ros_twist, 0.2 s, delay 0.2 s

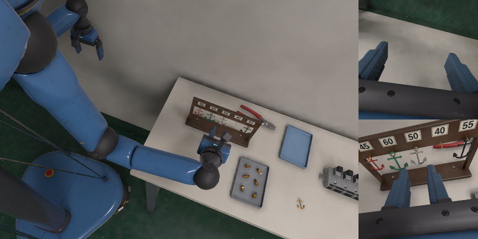R 279 -639 131, 90 -6 -42, -7 -100 0, 30. L 499 -18 73, 0 0 -100, 0 100 0, 94. Base. Camera -180 -559 898, 51 8 -85, 30 -95 10

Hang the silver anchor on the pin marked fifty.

right_twist: {linear: {x: -0.007, y: 0.000, z: 0.019}, angular: {x: 0.00, y: 0.00, z: 0.00}}
right_gripper: {position: 0.030}
left_twist: {linear: {x: 0.000, y: 0.000, z: 0.000}, angular: {x: 0.00, y: 0.00, z: 0.00}}
left_gripper: {position: 0.094}
cmd_vel: {linear: {x: 0.000, y: 0.000}, angular: {z: 0.00}}
